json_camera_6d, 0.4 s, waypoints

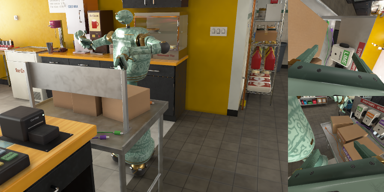R -495 -439 2325, 57 68 -47, -65 1 -76, 110. L -178 -173 1812, -20 78 -59, -27 -62 -73, 110. Base. Camera 750, -2 -95 -33
{"right": {"position": [-0.495, -0.439, 2.325], "rotation": [0.512, -0.734, -0.446, -0.646, 0.014, -0.764], "gripper": 0.110}, "left": {"position": [-0.178, -0.173, 1.812], "rotation": [0.940, -0.013, -0.341, -0.275, -0.622, -0.733], "gripper": 0.110}, "base": [0.000, 0.000, 0.000]}

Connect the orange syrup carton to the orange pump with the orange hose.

{"right": {"position": [-0.496, -0.439, 2.325], "rotation": [0.512, -0.734, -0.446, -0.645, 0.014, -0.764], "gripper": 0.110}, "left": {"position": [-0.154, -0.158, 1.817], "rotation": [0.946, -0.097, -0.310, -0.310, -0.556, -0.771], "gripper": 0.110}, "base": [0.000, 0.000, 0.000]}
